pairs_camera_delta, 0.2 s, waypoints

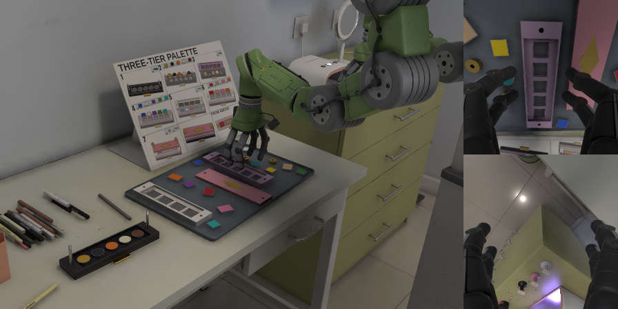R 392 -189 1603, -7 90 44, -100 -5 -5, 126, tips 18 -74 147, 18 74 147, -18 74 147, -18 -74 147. L 37 10 1441, -6 90 44, -65 29 -70, 63, tips 18 39 147, 18 -39 147, -18 -39 147, -18 39 147. Base. Camera 695, 6 -90 -44

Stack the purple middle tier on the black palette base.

R: position x=+0 y=+0 z=+0 | L: position x=-1 y=+9 z=+5 rotation rx=+0.0 ry=-0.1 rz=+0.0 grip=+1 thumb thumb_x=+0 thumb_y=+0 thumb_z=+0 index index_x=+0 index_y=+0 index_z=+0 middle middle_x=+0 middle_y=-1 middle_z=+0 ring ring_x=+0 ring_y=+1 ring_z=+0
